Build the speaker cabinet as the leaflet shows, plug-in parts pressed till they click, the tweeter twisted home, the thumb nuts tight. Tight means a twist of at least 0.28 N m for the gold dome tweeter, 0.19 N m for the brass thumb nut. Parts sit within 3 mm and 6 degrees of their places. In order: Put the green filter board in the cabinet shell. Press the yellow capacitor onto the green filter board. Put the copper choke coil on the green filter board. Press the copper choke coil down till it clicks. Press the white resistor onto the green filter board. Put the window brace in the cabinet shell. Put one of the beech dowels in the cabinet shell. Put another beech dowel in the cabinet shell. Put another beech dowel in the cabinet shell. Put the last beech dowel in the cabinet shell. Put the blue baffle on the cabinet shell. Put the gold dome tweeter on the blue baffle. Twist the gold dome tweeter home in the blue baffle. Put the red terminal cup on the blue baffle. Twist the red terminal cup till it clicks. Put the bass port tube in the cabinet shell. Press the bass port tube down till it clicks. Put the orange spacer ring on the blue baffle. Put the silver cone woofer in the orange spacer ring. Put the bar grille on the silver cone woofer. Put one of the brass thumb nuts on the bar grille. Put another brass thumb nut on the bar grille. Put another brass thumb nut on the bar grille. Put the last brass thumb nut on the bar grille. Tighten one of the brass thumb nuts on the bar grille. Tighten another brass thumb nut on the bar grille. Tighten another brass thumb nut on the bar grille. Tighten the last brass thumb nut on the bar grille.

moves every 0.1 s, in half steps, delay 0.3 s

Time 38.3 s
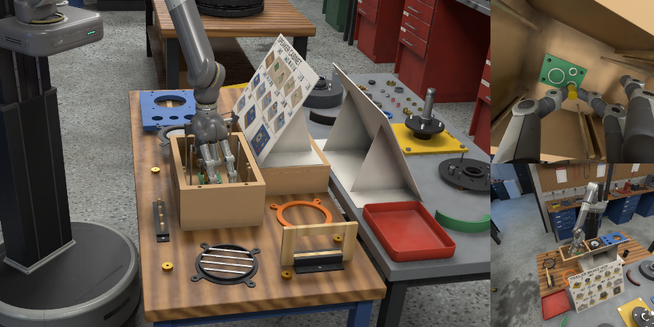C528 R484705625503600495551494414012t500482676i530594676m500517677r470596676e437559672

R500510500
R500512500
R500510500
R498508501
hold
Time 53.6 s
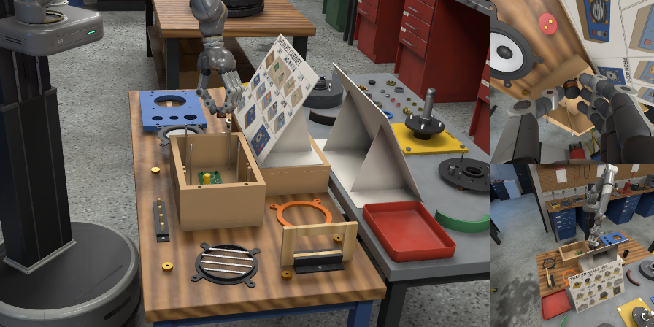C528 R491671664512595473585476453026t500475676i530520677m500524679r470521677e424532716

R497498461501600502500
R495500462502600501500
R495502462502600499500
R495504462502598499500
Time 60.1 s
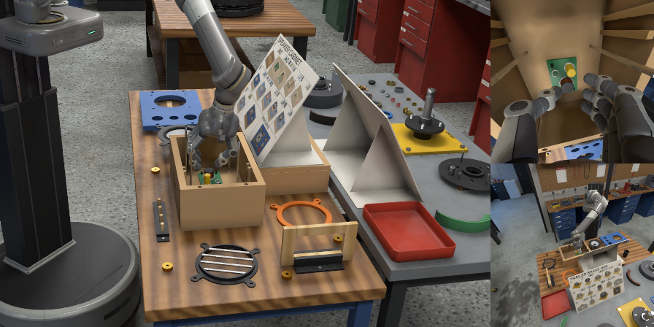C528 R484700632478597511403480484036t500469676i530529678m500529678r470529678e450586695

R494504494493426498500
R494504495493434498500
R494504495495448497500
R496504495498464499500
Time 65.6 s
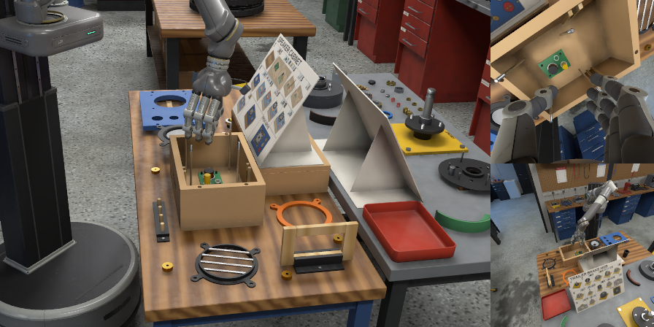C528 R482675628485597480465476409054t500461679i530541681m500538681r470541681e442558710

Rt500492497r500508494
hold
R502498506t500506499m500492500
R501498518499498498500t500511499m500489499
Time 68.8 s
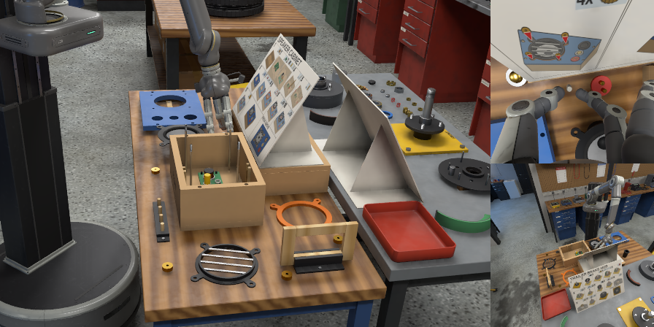C528 R492706710524597494499494400019t500474675i530622659m500517676r470623658e434550730

hold
R501512502
R499524504
R499534504
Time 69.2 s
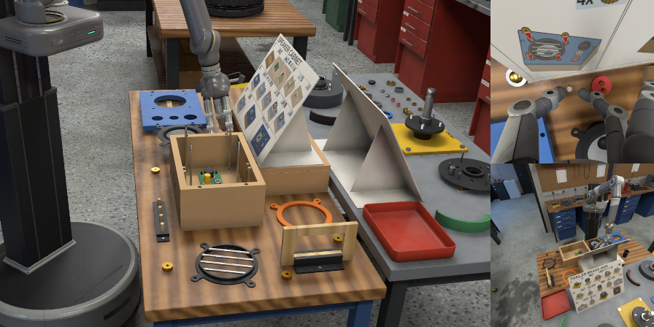C528 R492706710524597494499494400022t500476676i530623658m500521678r470624658e434551730

R501536502
R502526501
R500514500
R500506500
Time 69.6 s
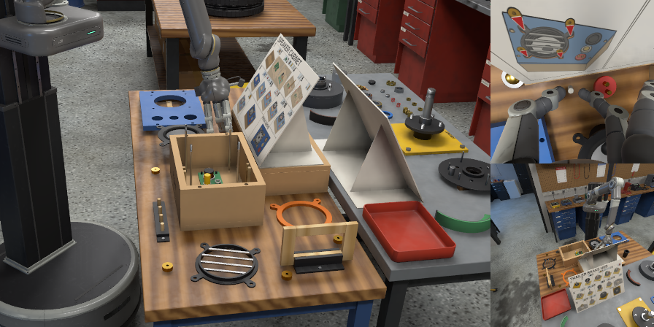C528 R492711711524597494499494400023t500475676i530623658m500522678r470624658e436554729

R500502500499500498500
R500500500
hold
hold
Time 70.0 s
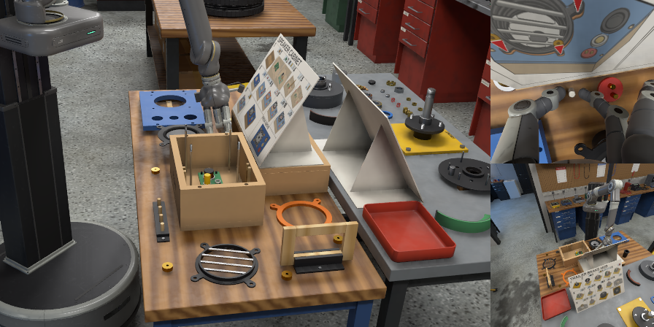C528 R493715711524597494499494400023t500475676i530623658m500522678r470624658e439557726

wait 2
Rt500505500m500496500
hold
Rt500505500
Rt500505500m500496500
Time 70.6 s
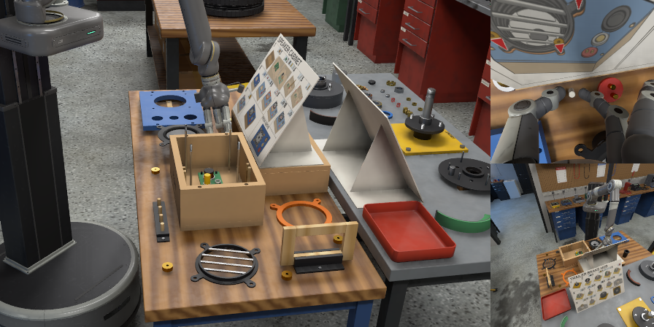C528 R493715711524597494499494400023t500475676i530623658m500522678r470624658e439556725

Rt500505500m500496500
Rt500505500
Rt500505500m500496500
Rt500502499i500501499m500496499
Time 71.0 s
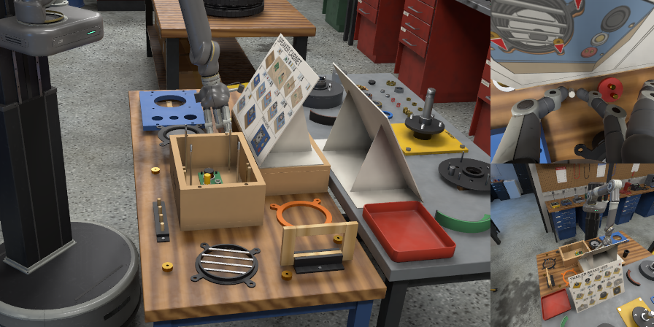C528 R493715711524597494499494400014t500481676i530623658m500518678r470624658e439556725

Rt500506497i500498502m500489496r500498502
Rt500509495i500494505m500483492r500493506
R500498500t500510495i500491507r500490508
R500490500t500511496i500491507m500483493r500490508
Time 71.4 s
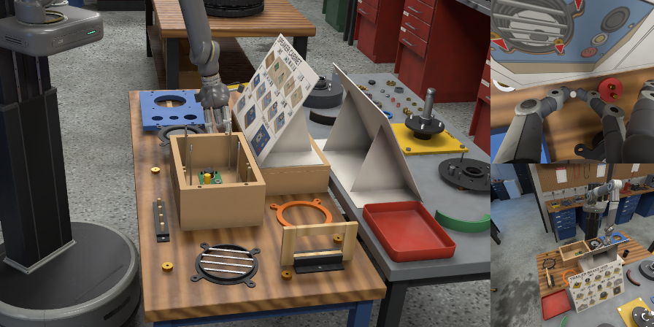C528 R493715711524597494499494400009t500484676i530623658m500516678r470624658e439556725

R500484500i500493505r500492506
R500486500r500493505
R498490501i500499501
hold
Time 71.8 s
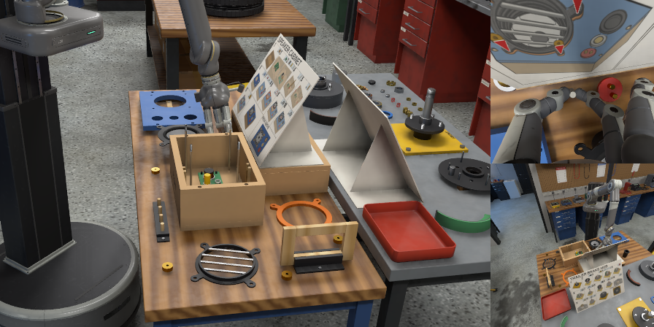C528 R493714711524597494499493400006t500484675i530612668m500514677r470615665e438556725

Rr500497501
R500498500
Rr500497502
Rr500493504
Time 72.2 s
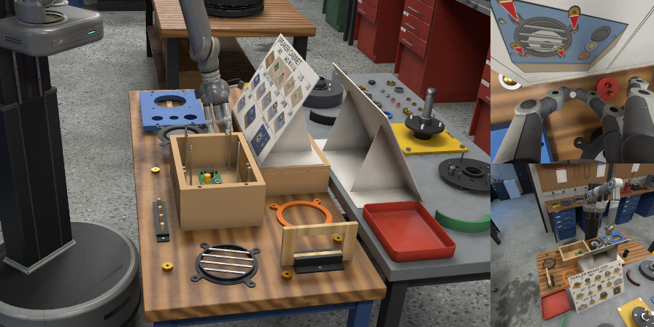C528 R493712711525597494499494400006t500485676i530607671m500514677r470609670e437554727

hold
Rr500497501
Rr500498501
Rr500498501
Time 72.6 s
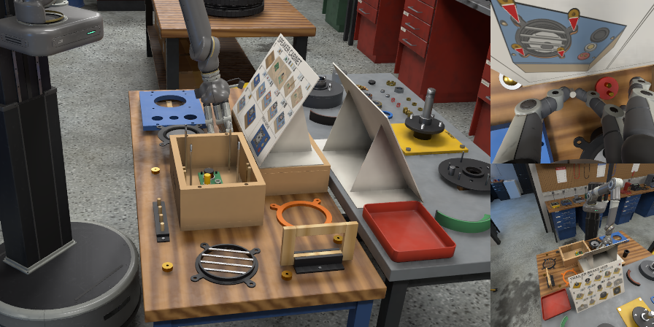C528 R493711711524597493499493400006t500485676i530608670m500514677r470606671e437554727

hold
R500492500
R499476498
R500448492
R499416482
R499400461
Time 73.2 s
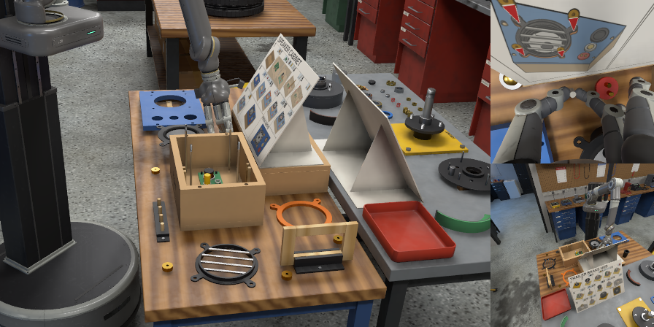C528 R493711711524597493499493400006t500485676i530608670m500514677r470598675e437554728

R499402434
R498412411499502502500e469452482
R498424398e477460472
R499436392500502500500e487468456
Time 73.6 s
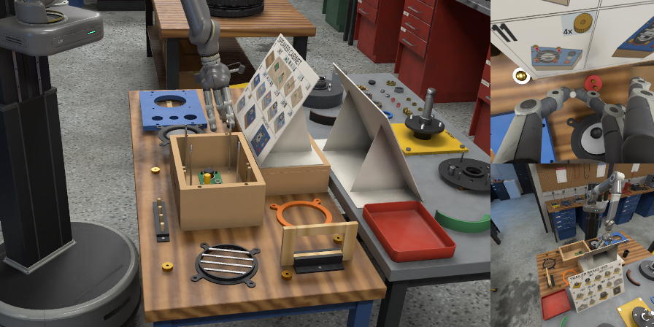C528 R493694707525597494499494400006t500485676i530608670m500514677r470598675e429543731

R496450384500504500500e494478445
R496464378498504501500
R499474373
R499488373498502501500
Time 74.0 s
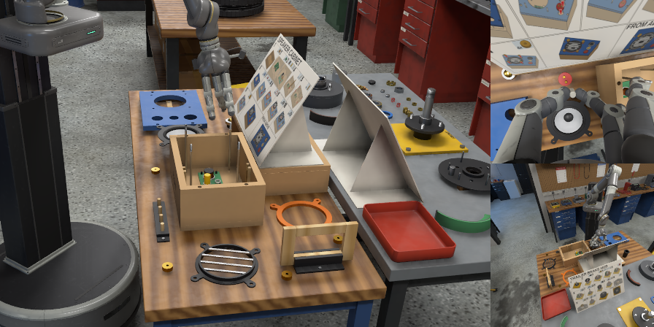C528 R492677685525597493498493400006t500485676i530608670m500514677r470598675e423533724

R497504373
R497526380499502498500
R499548387
R498574411498502499500
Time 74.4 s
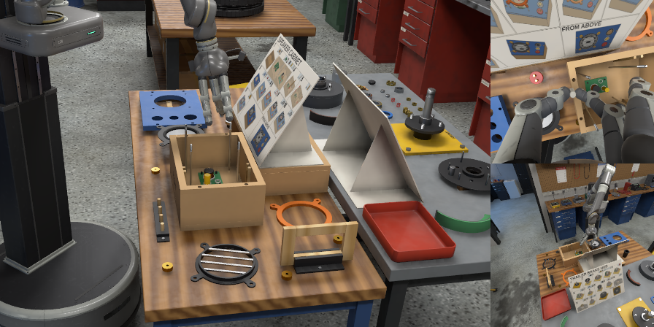C528 R492671658524597491496492400006t500485676i530608670m500514677r470598675e425532709

R498600440
R501606468
R500596487e527562458
R500572500
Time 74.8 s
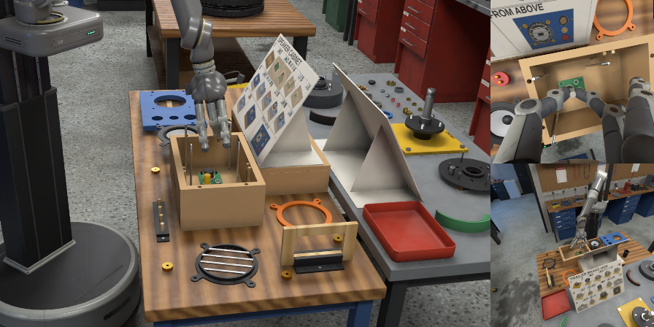C528 R491681633524597491495492400006t500485676i530608670m500514677r470598675e432541691

R499542504
R499522504
R501510502
hold
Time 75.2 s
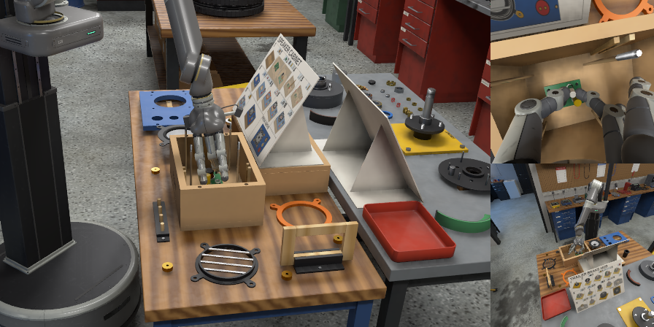C528 R491702629524597491495492400006t500485676i530608670m500514677r470598675e438555681

R500502500
hold
hold
hold
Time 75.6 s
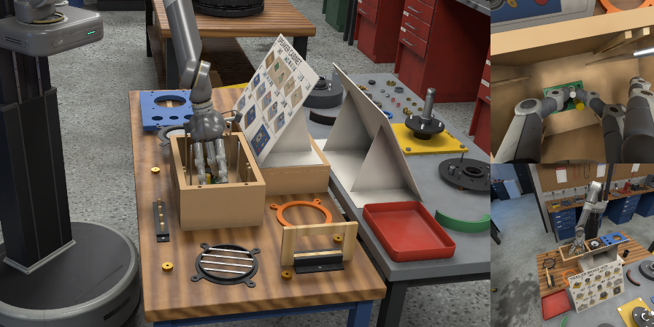C528 R491705629524596490494491401006t500485676i530608670m500514677r470598675e438557679

hold
R500506500
R499512498
R499512498
R500508500
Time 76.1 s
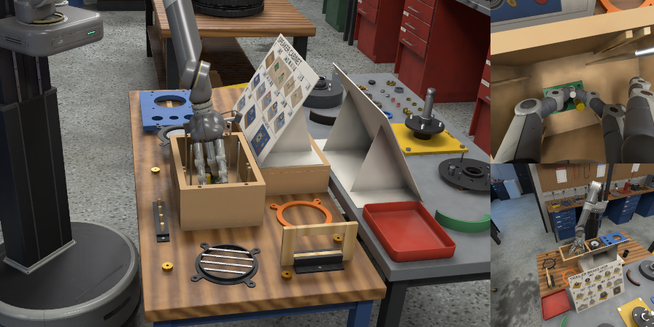C528 R491705629525596490494491401006t500485676i530608670m500514677r470598675e438557679

R501506502
hold
hold
hold
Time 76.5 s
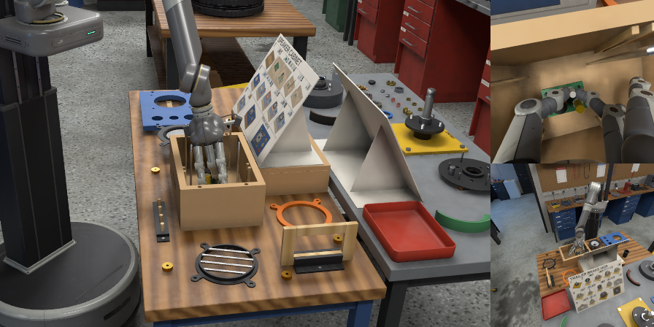C528 R491708629525596490495491401006t500485676i530608670m500514677r470598675e439558678

R500500500
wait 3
Rt500520491i500502499m500469484r500501499
Rt500532481m500453468r500502498
Rt500537476m500447459r500500499
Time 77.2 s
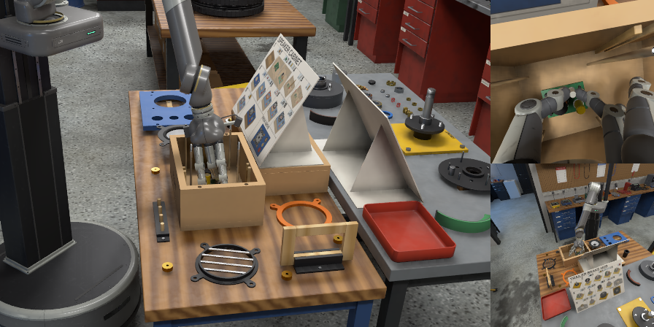C528 R491708629525596490494491401006t500485676i530608670m500514677r470598675e439559677

R500502500i500499500m500446459r500498501
R500508500t500536477r500497502
R500512500r500497502
R498516499t500535478i500503498
R498522499
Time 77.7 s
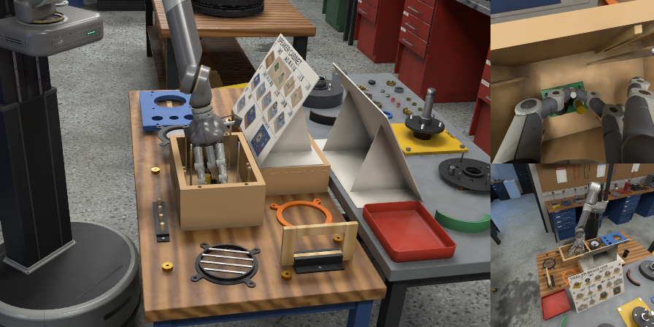C528 R491708629525596490494491401004t500487674i530608670m500514677r470598674e439559677

R498524499501500502500
R498528501
R499528498
R499530498
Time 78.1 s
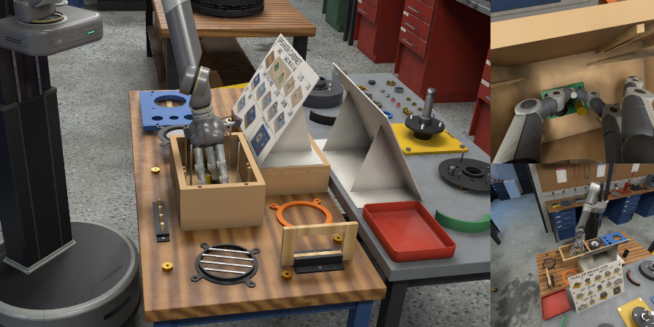C528 R491709629525596490494491401004t500487674i530603673m500514677r470596676e439560676

R499532498
hold
R498532499
hold
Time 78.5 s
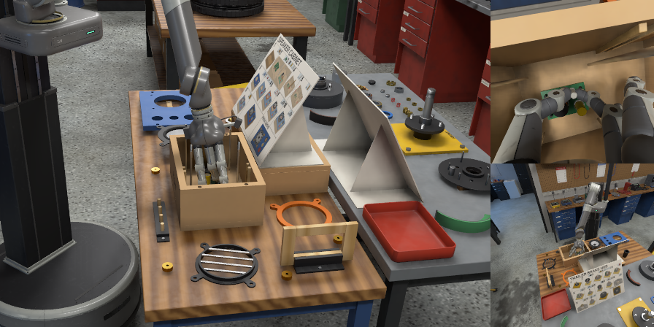C528 R491709629525596490494491401004t500487673i530604673m500514676r470595676e439560677

hold
R499524498
R498514499
R498508499
R499502498
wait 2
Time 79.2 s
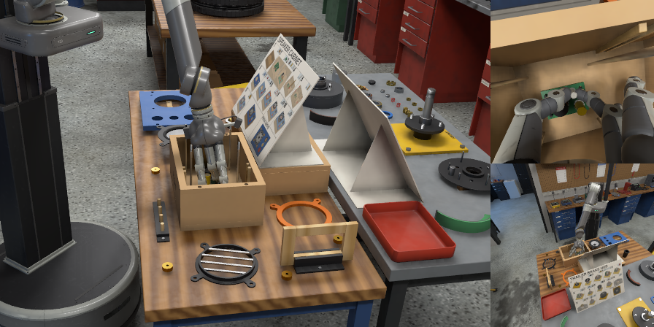C528 R491709629525596490494491401004t500487673i530604673m500514677r470595676e439560677

R499502498t500528485i500503498m500457473r500499500
Rt500510496i500501499m500483494
R499500498t500499500i500501500m500500501r500501500
Rt500498500m500502500r500501500
R500490500t500498499i500502499m500503499
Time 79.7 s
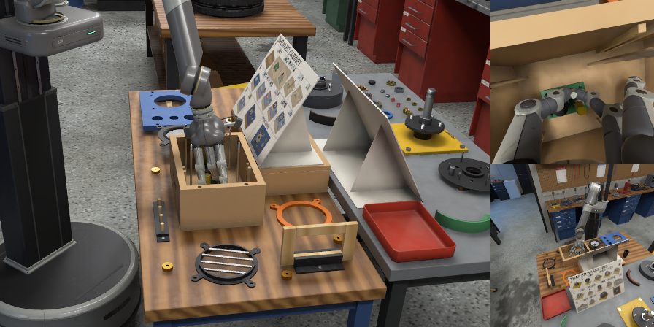C528 R491709629524596490494491401004t500487674i530604673m500514677r470595676e439560677

R500478500t500498499
R500476500i500501500r500502499
R498482501t500499500i500501499m500501500
R499490498t500497501i500509494m500502501r500514492
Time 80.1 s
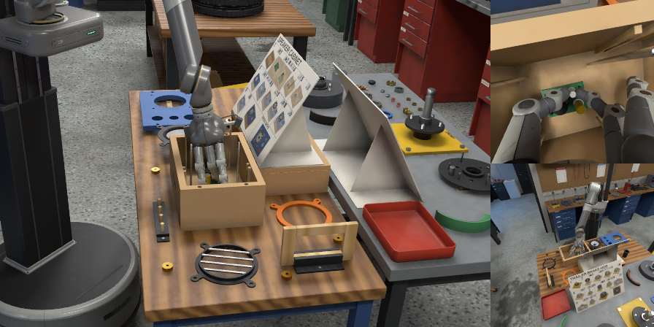C528 R491708629524597490494491401010t500483675i530604673m500517678r470596676e439559678

R499494498t500496501i500512491m500502501r500520488
R500496500i500518487m500502501r500520487
Rt500497501r500515489
Rm500501500r500510492
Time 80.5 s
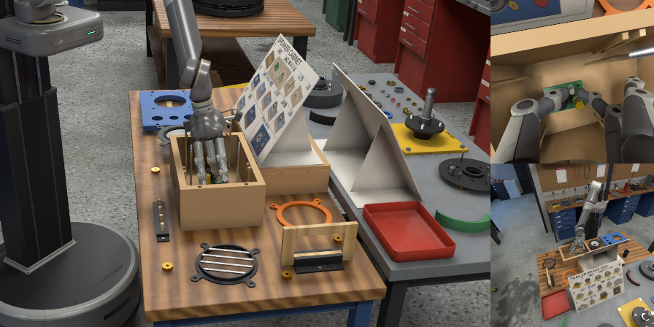C528 R491704629524597490494491401014t500481674i530606671m500518677r470603673e438556679

hold
Rt500499501i500505496m500501500r500503497
Ri500505496r500501499
Rr500501499
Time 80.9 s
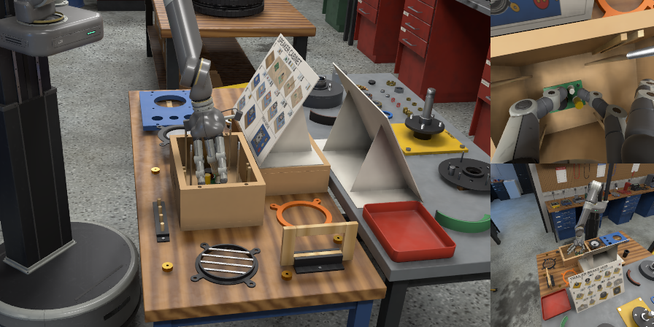C528 R491703629524597490494491401018t500478675i530620662m500520678r470622659e438556680

Rr500504496
R500498500i500502498r500504497
R500488500
R500474500r500502498
R500454500
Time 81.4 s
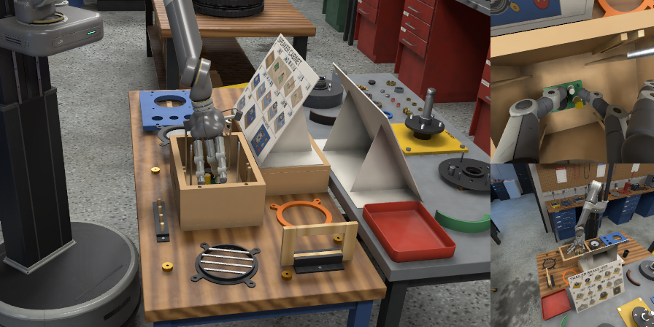C528 R491704629524597490494491401020t500477676i530623659m500520678r470622659e438556680

R498438501
R500434500
R500442500
R500462500
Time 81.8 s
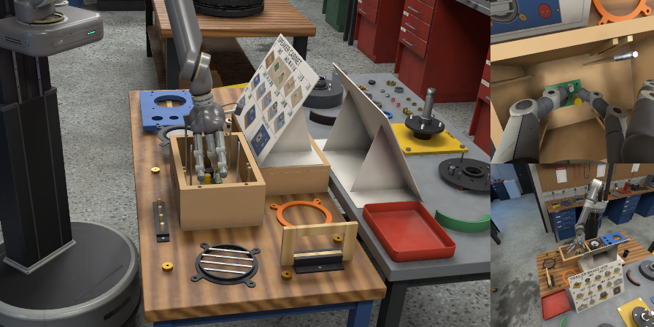C528 R491698629524596490494491401020t500477676i530623659m500520678r470625657e437552682

R500478500
R500490500
hold
hold
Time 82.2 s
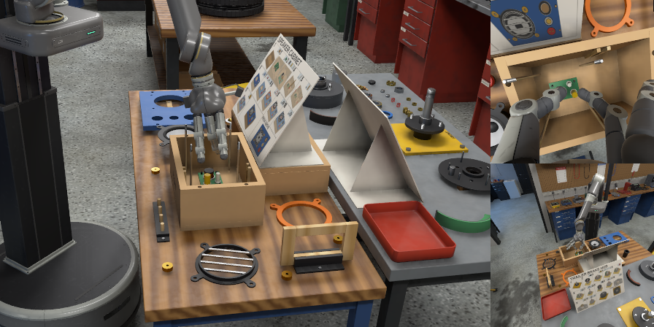C528 R491685629524596490494491401020t500477676i530623659m500520678r470625657e433544687

hold
Rt500496502i500501499m500504502r500498502
Rt500480506i500493505m500520505r500490508
Rt500460507i500484512m500542506r500478516
Rt500443501i500474516m500559500r500472518
Rt500448495i500482510m500547496r500475514
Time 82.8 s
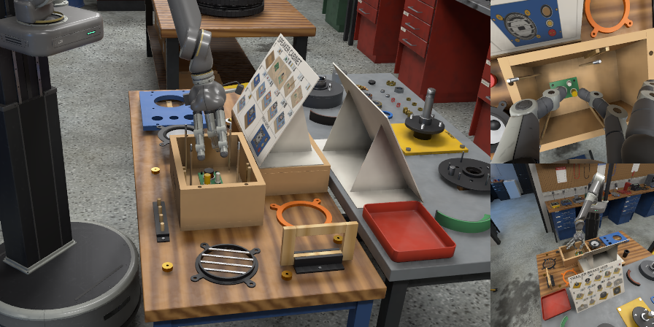C528 R491684629524597490494491401021t500477676i530623659m500521678r470625657e433544687

Ri500491504m500532493
Rt500479494i500500499
Ri500504497r500497501
Ri500505496
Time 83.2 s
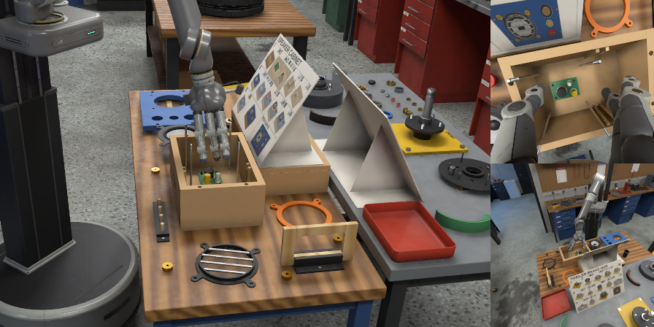C528 R491684629524597490494491401125t500428682i530595678m500576683r470598675e433544687

R500490500t500507499i500493497m500492500r500491500
R500474500t500512499i500490497m500488500r500488500
R493450511501498502500t500510499i500490497m500488500r500489500
R482426531501496504500t500509499i500495497m500489499r500489499
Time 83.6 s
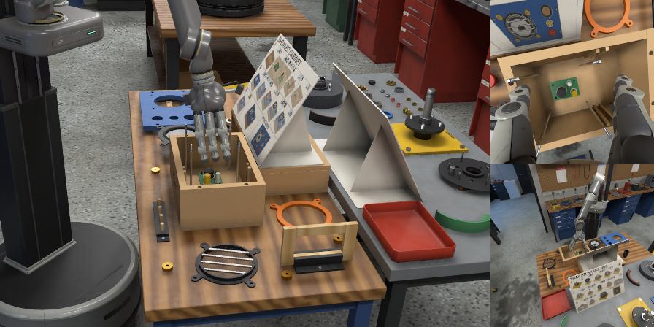C528 R491684629524597490494491401152t500408676i530589681m500590678r470591678e433544687

R466428559502490508500t500508500i500491499m500489500r500489500
R447456587504486513500t500508500i500489500m500488500r500489500e464452561
R435482603505484517500t500507500i500488500m500488500r500488500e467460562
R433494610505482517500t500507500i500488500m500488500r500488500e467466558
